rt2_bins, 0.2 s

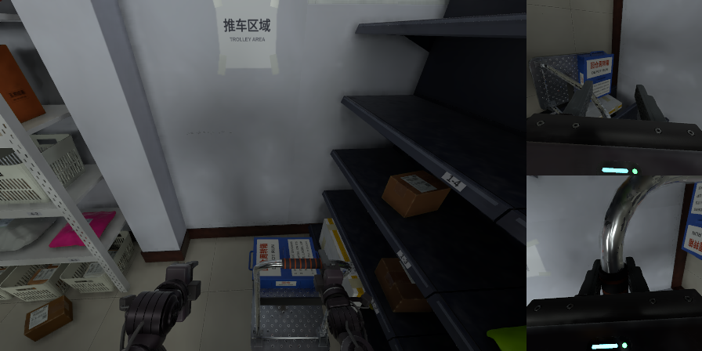R 564 -195 796, 99 2 -17, -17 0 -99, 32. L 453 191 873, 71 0 -70, 70 0 71, 60. Base. Head 0 34. Camera 139 1 1425, 82 0 -57, 0 -100 0

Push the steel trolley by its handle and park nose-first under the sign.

0 150 125 127 128 128 128 255 129 128 128 128 128 128 117 128 128 128 128 128
